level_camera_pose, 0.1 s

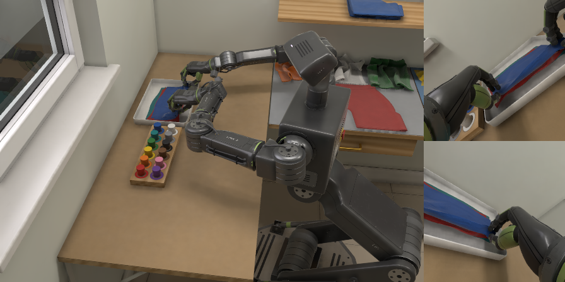R -114 1090 1783, -40 91 11, -86 -41 30, 6, tips 15 37 123, 24 55 125, 6 62 125, -10 40 62, -21 40 56. L -148 1092 1586, -36 92 16, 86 40 -31, 7, tips 15 -36 123, 24 -56 125, 6 -61 124, -10 -41 61, -21 -40 56. Base. Camera 1141, -1 62 78, 100 1 0
R471772696460591511414459530006t500500500i500500500m500500500r500500500l500500500 L463773646464592516586540469007t500500500i500500500m500500500r500500500l500500500 B500500500

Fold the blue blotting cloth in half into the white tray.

R471772695459591510414458530024t501490502i500509500m500504501r500501503l500500501 L463773646464592516586540469024t500509502i499490500m500495501r500501505l500500502
